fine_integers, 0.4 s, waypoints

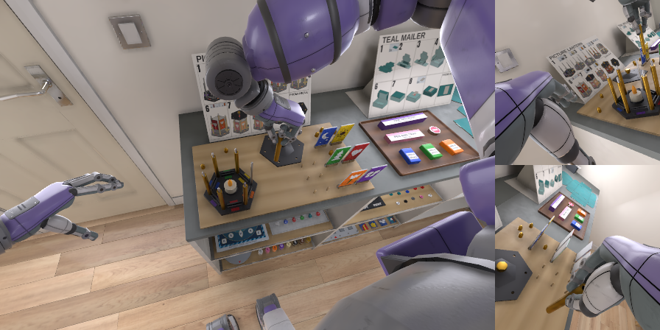R 376 -214 1049, -1 -5 -100, -19 -98 5, 3, tips 16 36 124, 23 54 125, 6 54 126, -10 42 56. L 366 207 994, 12 -45 -88, -67 62 -40, 96, tips 15 12 123, 21 -106 124, 4 -106 125, -13 -107 122. Base. Head -21 55. Camera 99 -25 1401, 54 -20 -82, -35 -94 0
37641,-21364,104873,30811,-2984,-102,253,1643,3634,12428,2327,5421,12529,609,5354,12574,-1049,4246,5601,36633,20690,99402,11268,-27667,7341,9600,1504,1200,12308,2111,-10568,12423,398,-10623,12529,-1254,-10689,12155,0,0,0,-3593,9564

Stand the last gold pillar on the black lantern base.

38766,-15293,107980,30371,5428,28,0,1443,5334,11828,2135,4540,12168,554,4479,12155,-1049,4346,5601,36601,20675,99339,11273,-27657,7340,9600,1502,1199,12308,2111,-10566,12424,398,-10620,12530,-1256,-10691,12154,7,5,3,-3591,9560
